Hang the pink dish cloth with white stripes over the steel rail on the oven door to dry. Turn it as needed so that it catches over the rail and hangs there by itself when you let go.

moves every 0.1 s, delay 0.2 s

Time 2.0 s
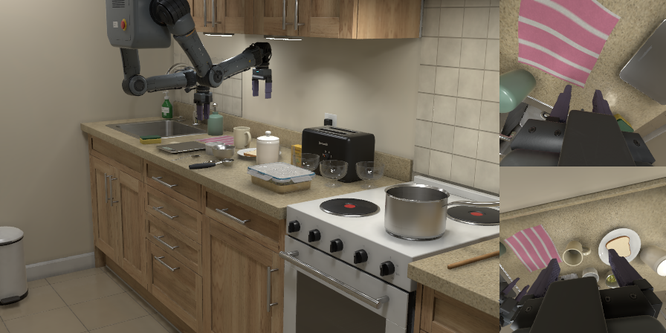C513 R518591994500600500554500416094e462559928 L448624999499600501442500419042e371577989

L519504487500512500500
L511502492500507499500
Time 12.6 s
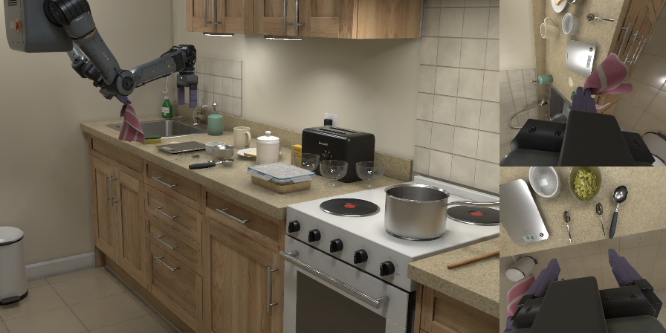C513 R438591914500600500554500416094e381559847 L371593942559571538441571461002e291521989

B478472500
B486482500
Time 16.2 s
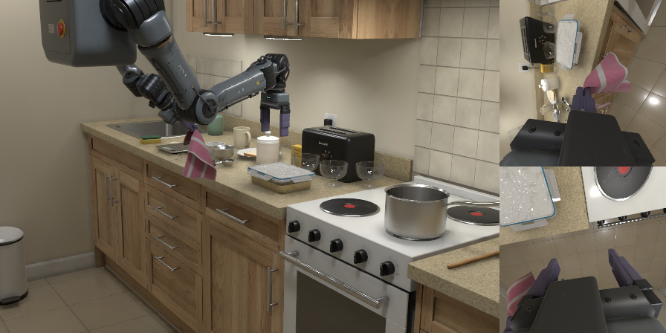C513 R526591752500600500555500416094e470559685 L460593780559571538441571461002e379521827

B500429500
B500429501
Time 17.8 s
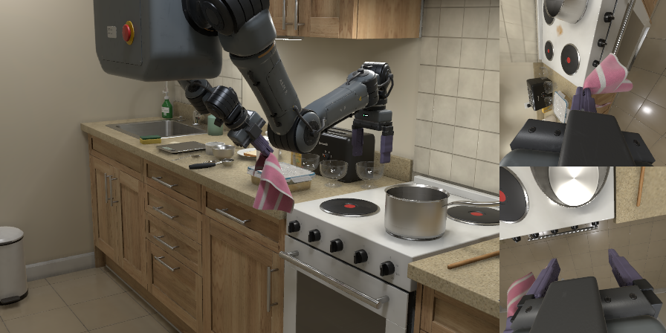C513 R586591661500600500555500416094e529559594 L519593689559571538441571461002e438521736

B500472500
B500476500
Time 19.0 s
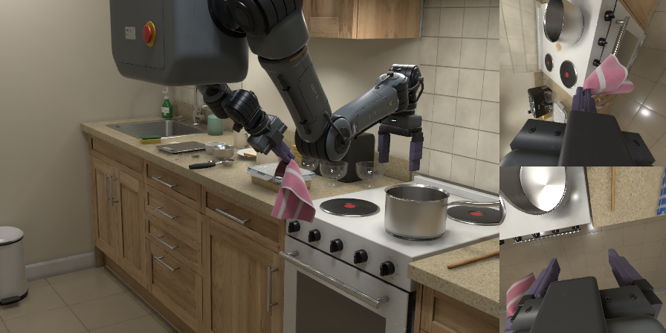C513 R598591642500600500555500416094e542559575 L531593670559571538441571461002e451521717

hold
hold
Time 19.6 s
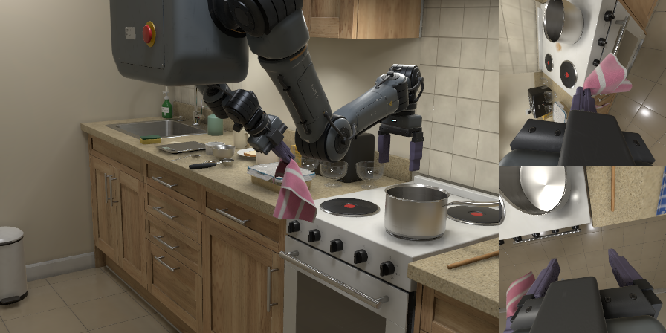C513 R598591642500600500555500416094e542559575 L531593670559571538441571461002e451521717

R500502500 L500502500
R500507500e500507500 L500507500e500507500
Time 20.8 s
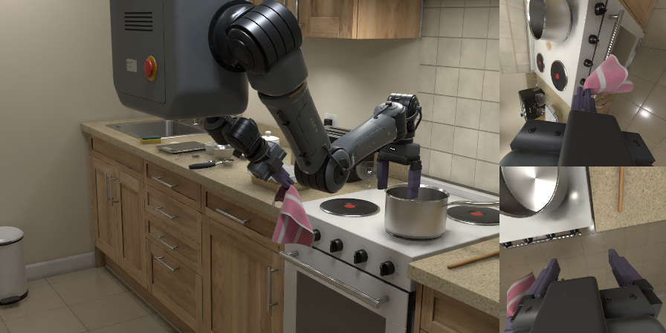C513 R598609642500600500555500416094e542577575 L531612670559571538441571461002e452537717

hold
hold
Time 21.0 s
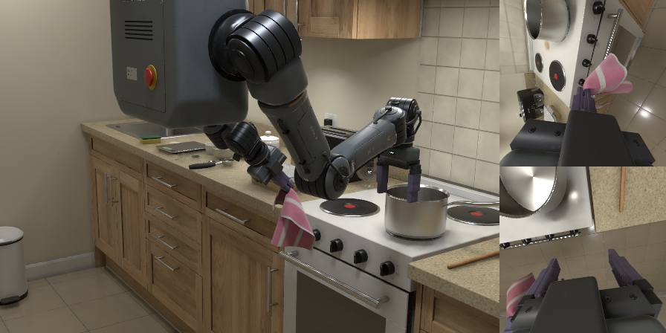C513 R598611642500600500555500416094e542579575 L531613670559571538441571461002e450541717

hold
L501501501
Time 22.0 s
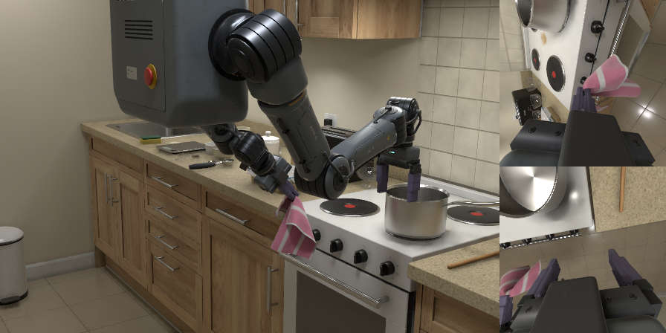C513 R598611642500600500555500416094e542579575 L537624686559571539441571461002e440546715

L532506522
L531506521
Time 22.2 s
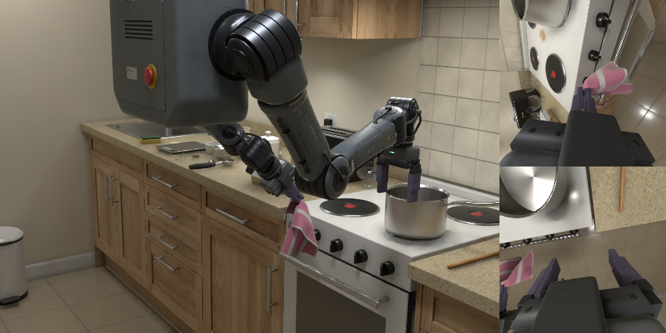C513 R598611642500600500555500416094e542579575 L542628692559571539441571461002e442546715

L531506520
L529507519
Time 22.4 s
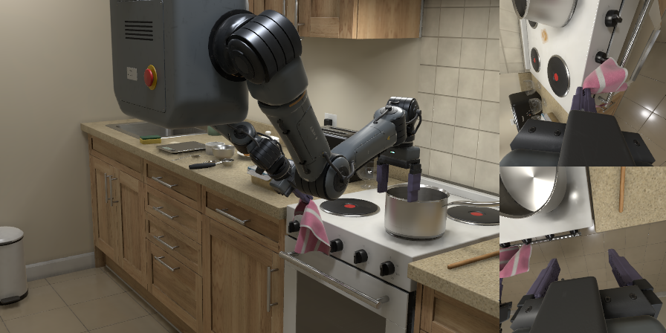C513 R598611642500600500555500416094e542579575 L549629697559571539441571461002e446548714

L522510514
L514514509
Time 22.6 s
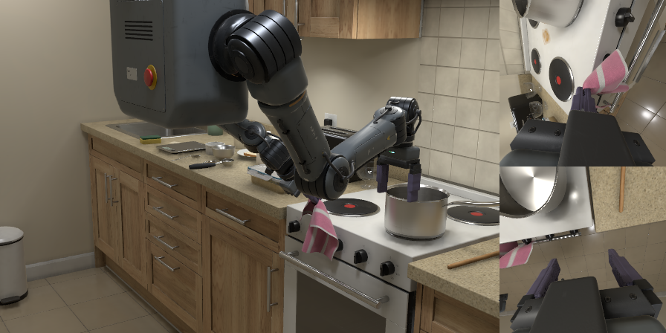C513 R598611642500600500555500416094e542579575 L556631702559571538441571461002e450549713

L506518504e511505495
L501521500
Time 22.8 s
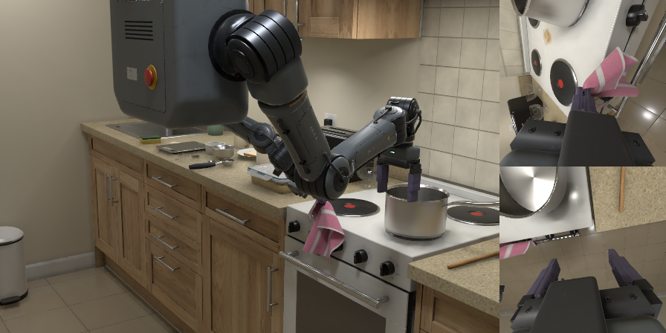C513 R598611642500600500555500416094e542579575 L561633705559571538441571461002e454551712

L497520498
L493520496
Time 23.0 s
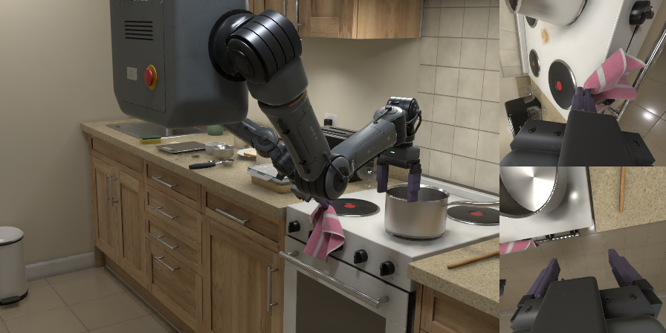C513 R598611642500600500555500416094e542579575 L563637706559571538441570461002e457552711

L491519494
L489518492
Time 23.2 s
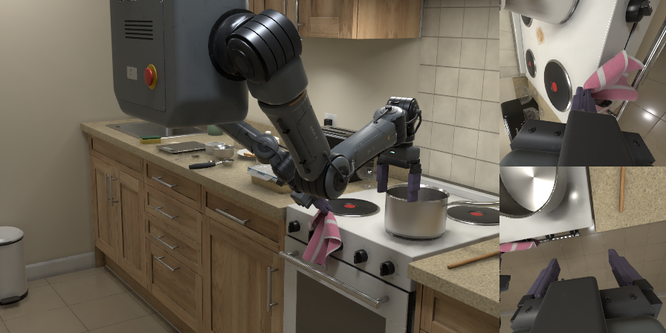C513 R598611642500600500555500416094e542579575 L562641706559571538441571461002e458554710

L487518491
L486518492
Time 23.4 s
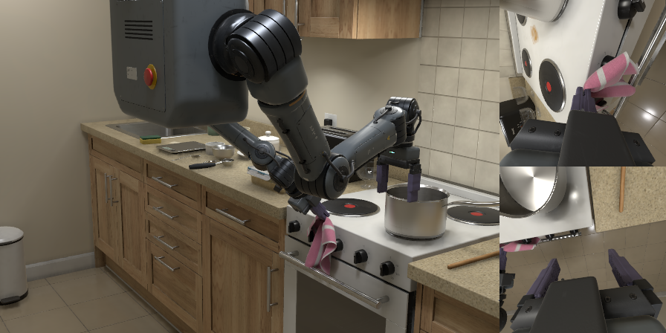C513 R598611642500600500555500416094e542579575 L560646704559571538441571461002e458555709

L489519493
L491522494
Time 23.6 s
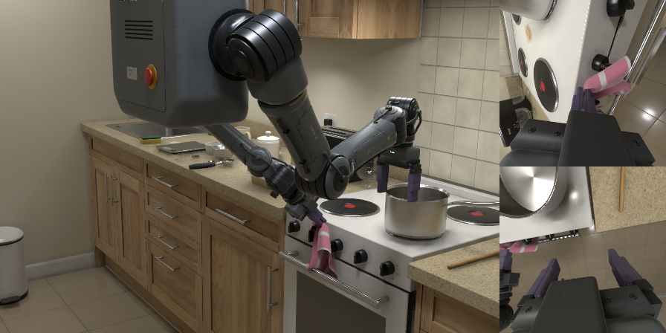C513 R598611642500600500555500416094e542579575 L558650702559571538441571461002e457557708

L494524496e506509492
L495526496e508510491
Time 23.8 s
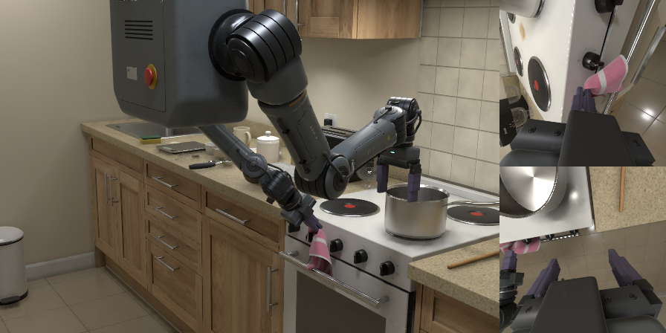C513 R598611642500600500555500416094e542579575 L555654701559571538441571461002e456559707

L496525497
L494525496
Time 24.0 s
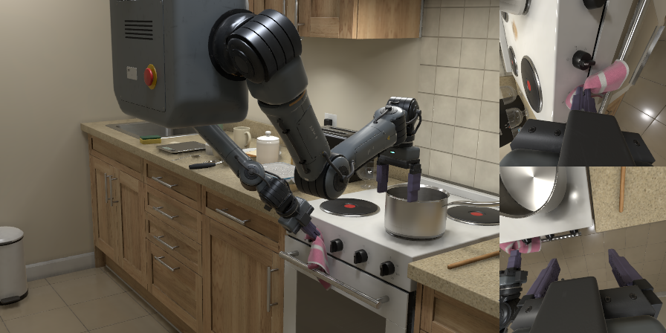C513 R598611642500600500555500416094e542579575 L553659700559571538441571461002e458561705

L490523494
L487522492
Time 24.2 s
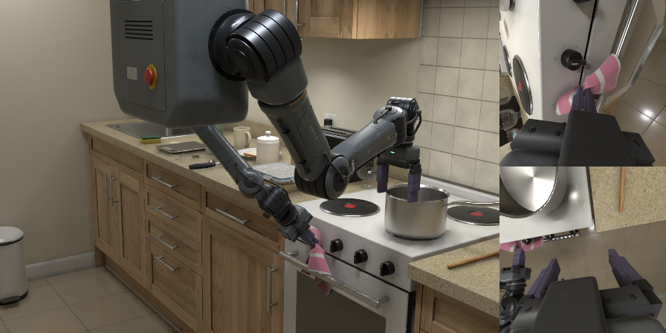C513 R598611642500600500555500416094e542579575 L553665699559571538441571461002e459564703

L486522491
L487522491
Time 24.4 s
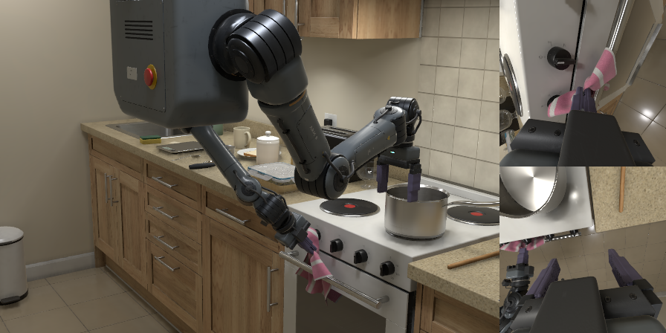C513 R598611642500600500555500416094e542579575 L551670698559571538441571461002e460566700

L489524493
L493525495
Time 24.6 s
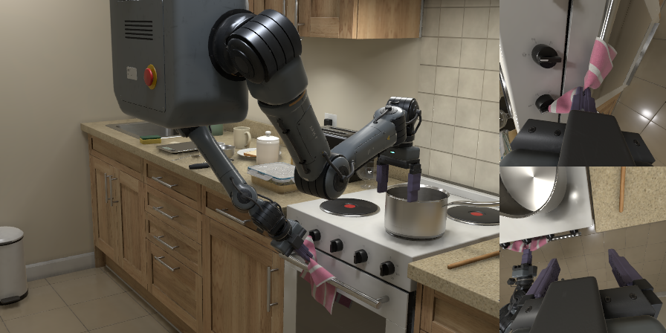C513 R598611642500600500555500416094e542579575 L548675696559571538441571461002e459569698

L496525497
L499524499
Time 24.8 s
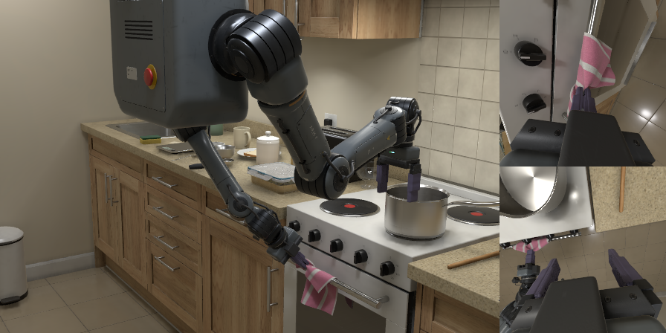C513 R598611642500600500555500416094e542579575 L545680695559571538441571461002e460572695

L504522502
L506520504
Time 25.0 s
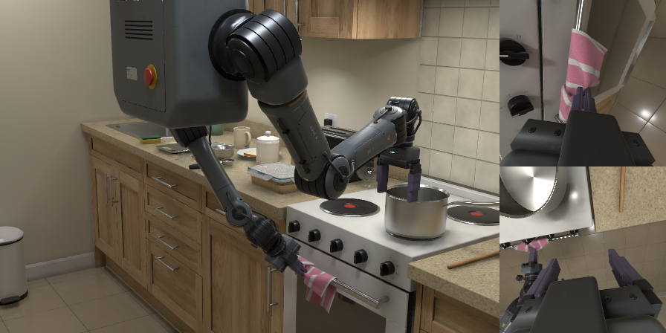C513 R598611642500600500555500416094e542579575 L544686694559571538441571461002e461575691

L507515505
L505511504
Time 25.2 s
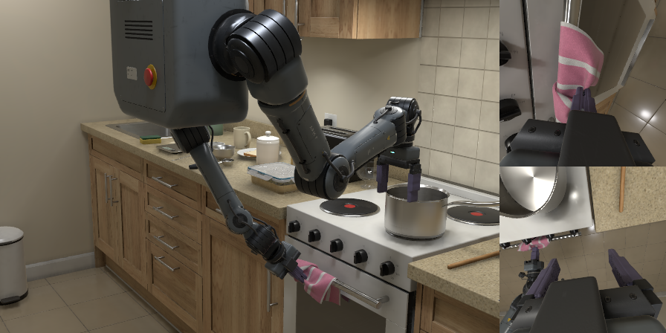C513 R598611642500600500555500416094e542579575 L545691694559571538441571461002e463578686

hold
hold
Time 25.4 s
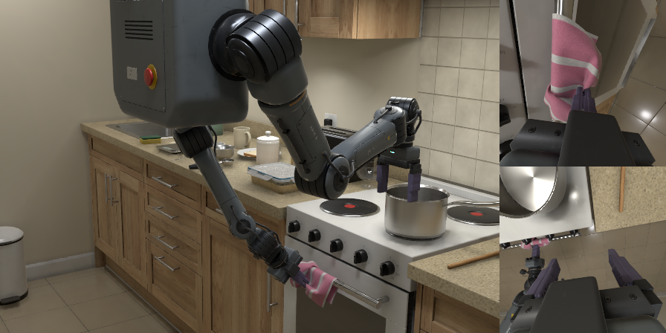C513 R598611642500600500555500416094e542579575 L546695695559571538441571461002e465581682

L499500501
hold
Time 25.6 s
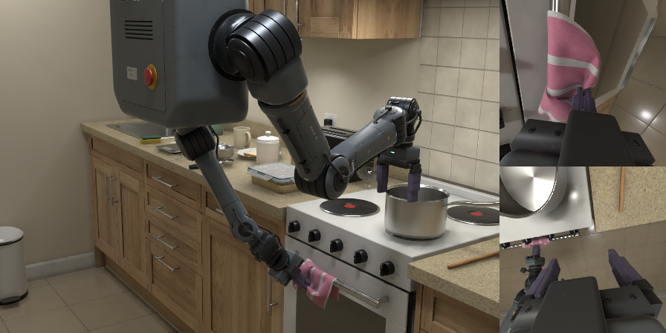C513 R598611642500600500555500416094e542579575 L547696696559571538441571461002e466581680

hold
hold
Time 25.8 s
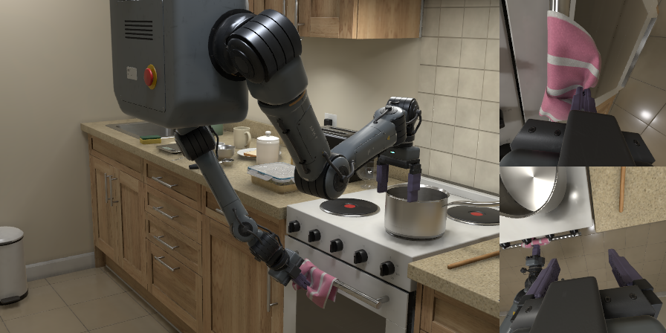C513 R598611642500600500555500416094e542579575 L547696696559571538441571461002e466581680

hold
hold
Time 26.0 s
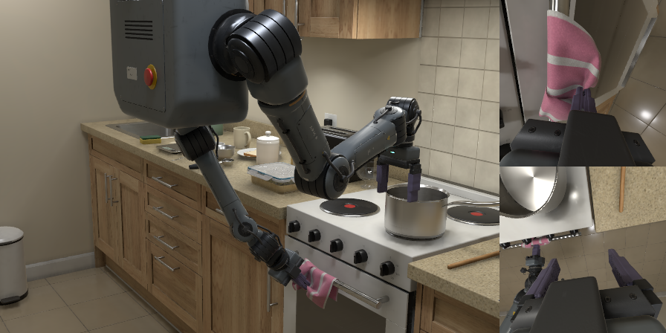C513 R598611642500600500555500416094e542579575 L547696696559571538441571461002e466581680

hold
hold
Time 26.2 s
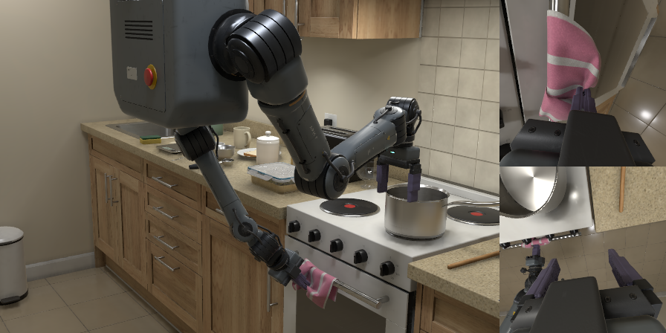C513 R598611642500600500555500416094e542579575 L547696696559571538441571461002e466581680

hold
hold
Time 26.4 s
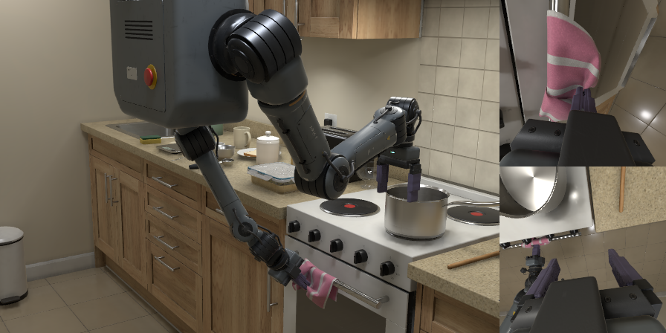C513 R598611642500600500555500416094e542579575 L547696696559571538441571461002e466581680

hold
hold
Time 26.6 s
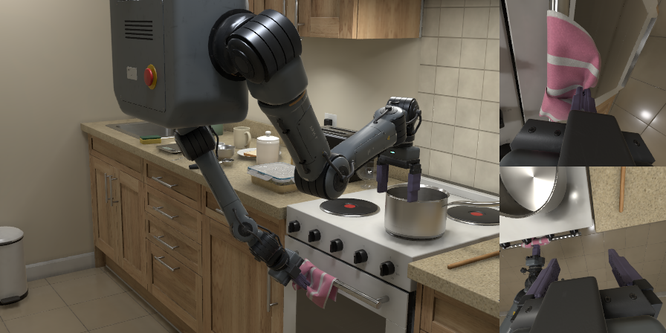C513 R598611642500600500555500416094e542579575 L547696696559571538441571461002e466581680

hold
hold
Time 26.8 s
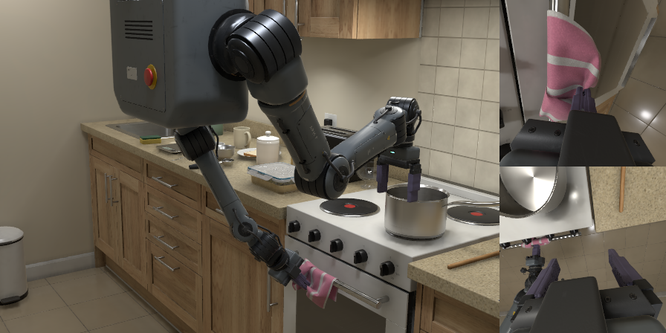C513 R598611642500600500555500416094e542579575 L547696696559571538441571461002e466581680

hold
hold
hold
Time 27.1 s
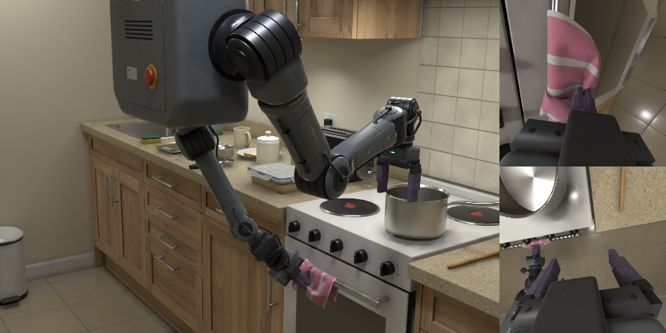C513 R598611642500600500555500416094e542579575 L547696696559571538441571461002e466581680

L500500500500500500530
hold
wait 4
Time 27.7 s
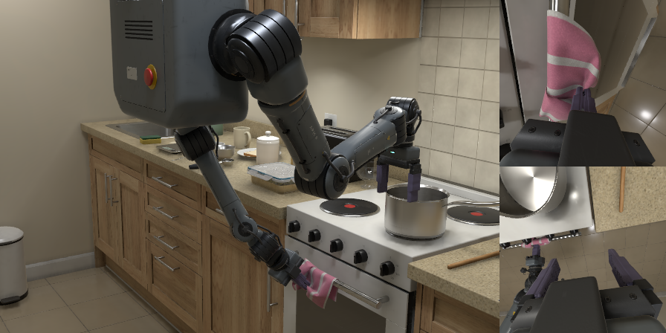C513 R598611642500600500555500416094e542579575 L547696696559571538441571461004e466581680

hold
hold
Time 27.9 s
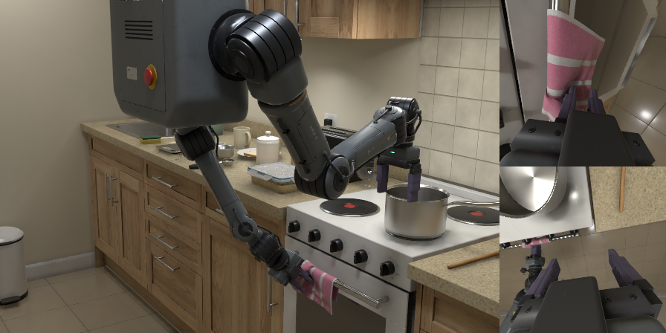C513 R598611642500600500555500416094e542579575 L547696696559571538441571461032e466581680

L498500499
L493499495e498497506
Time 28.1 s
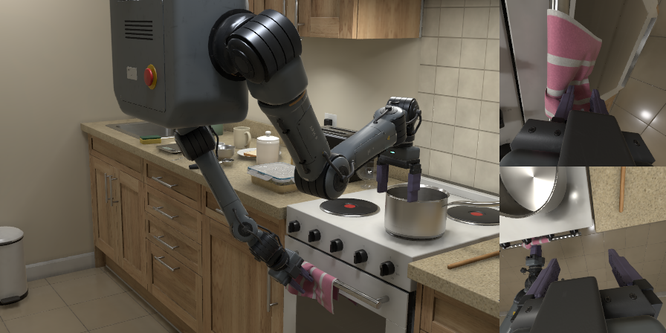C513 R598611642500600500555500416094e542579575 L547696696559571538441571461032e466581680

L486497491
L480494487501501500503
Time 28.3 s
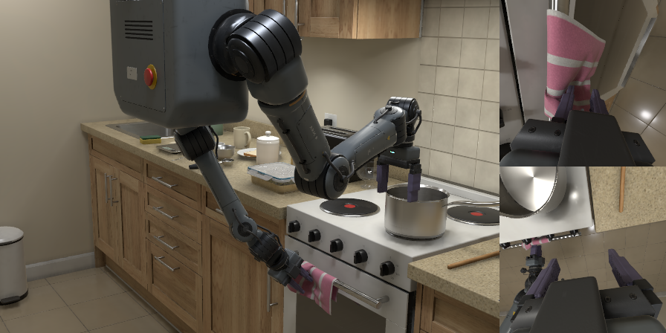C513 R598611642500600500555500416094e542579575 L546696695559571539441571461032e466581680

L473492482501501500524
L469486480
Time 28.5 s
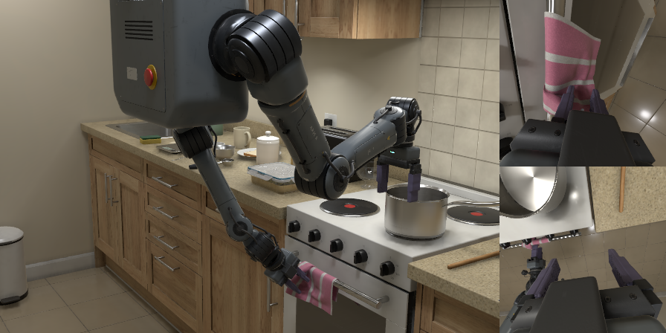C513 R598611642500600500555500416094e542579575 L543695693559571539441571461032e465580683

L468480479500500500540
L467476479500500500532
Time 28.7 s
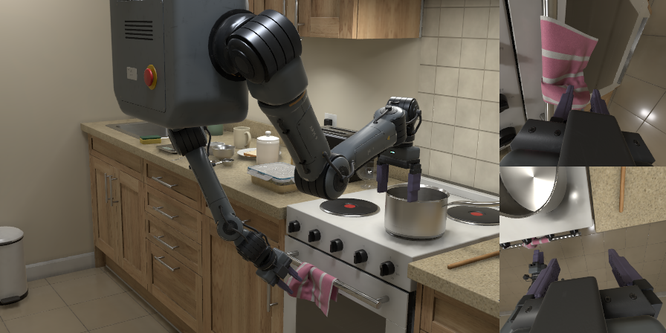C513 R598611642500600500555500416094e542579575 L536693689559571539440571462042e460579686

L470476480500500500530e484489516
L476481484e490491511
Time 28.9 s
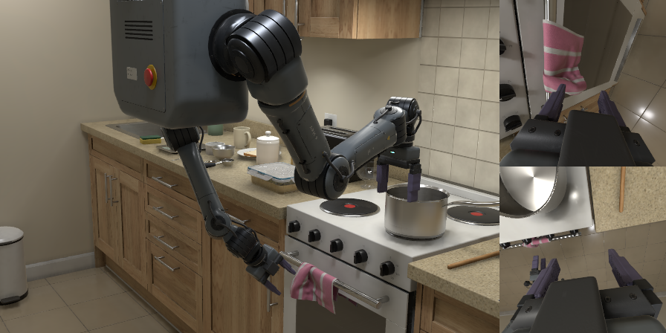C513 R598611642500600500555500416094e542579575 L529688684559571539440571462071e455577690

L485487490
L493494495
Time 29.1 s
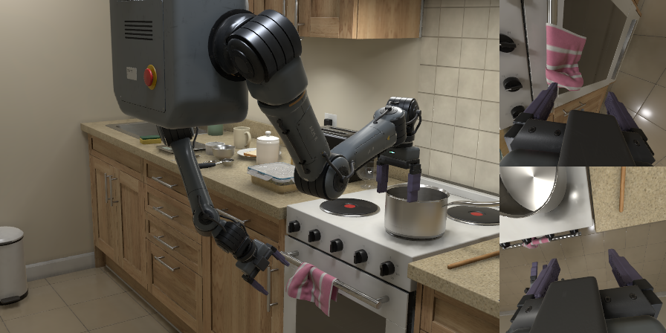C513 R598611642500600500555500416094e542579575 L522683680559571538440570462094e451575694

hold
hold
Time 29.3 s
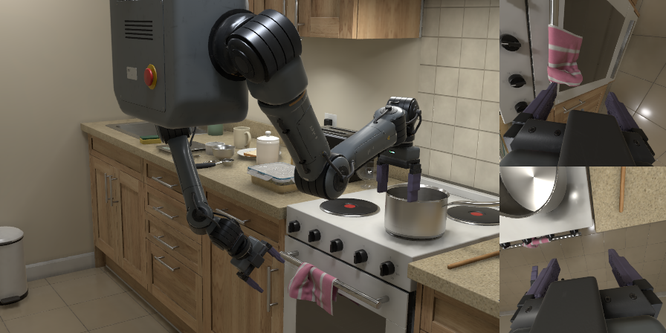C513 R598611642500600500555500416094e542579575 L520680678559571539440570462094e450573695

hold
hold
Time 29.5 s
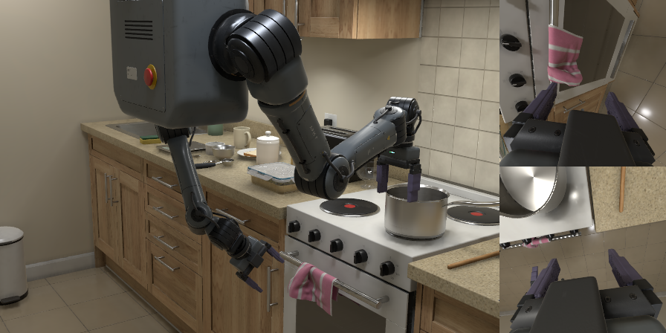C513 R598611642500600500555500416094e542579575 L519680678559571539440571462094e449573696

hold
hold
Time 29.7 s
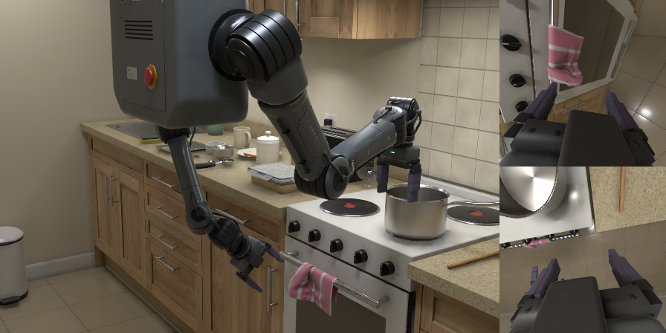C513 R598611642500600500555500416094e542579575 L519680678559571539440571462094e449573695

hold
hold
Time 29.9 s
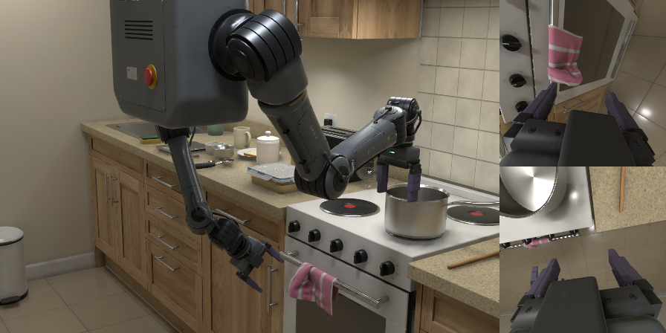C513 R598611642500600500555500416094e542579575 L519680678559571539440571462094e449573695

hold
hold
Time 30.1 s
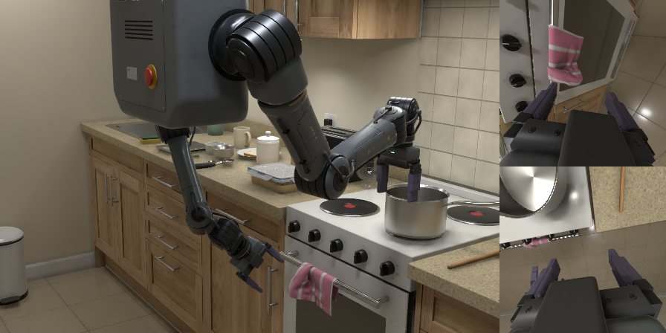C513 R598611642500600500555500416094e542579575 L520680678559571539440571462094e449573695

hold
hold
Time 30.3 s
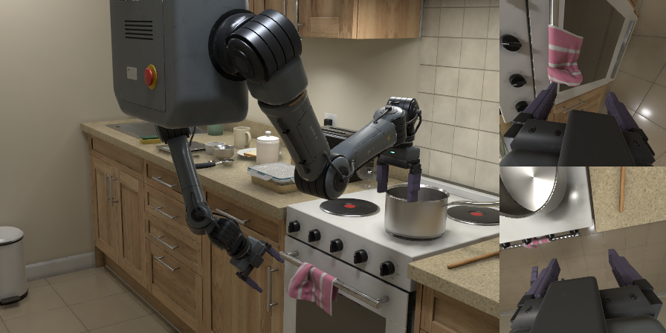C513 R598611642500600500555500416094e542579575 L520680678559571539440571462094e449573695

hold
hold
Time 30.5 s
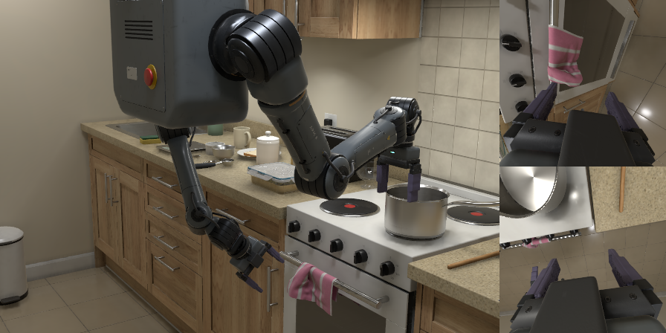C513 R598611642500600500555500416094e542579575 L520680678559571539440571462094e449573695

hold
hold
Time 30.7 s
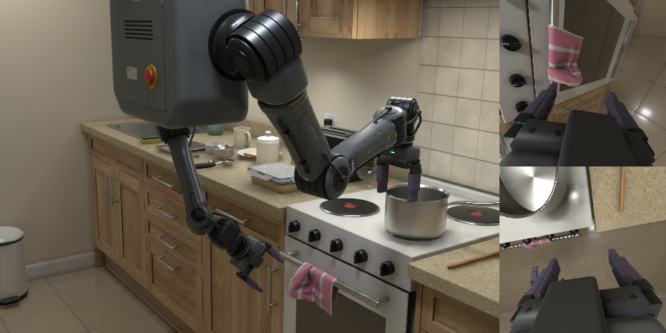C513 R598611642500600500555500416094e542579575 L520680678559571539440571462094e449573695

hold
hold
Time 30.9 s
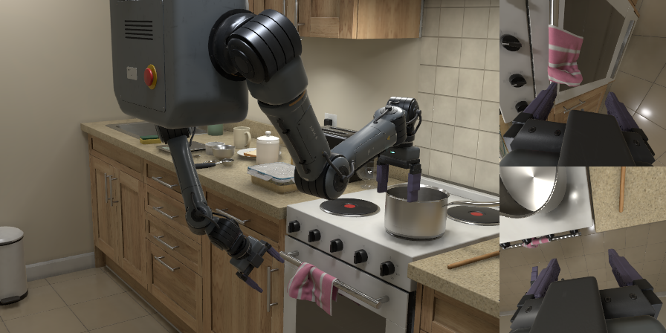C513 R598611642500600500555500416094e542579575 L520680678559571539440571462094e449573695

done
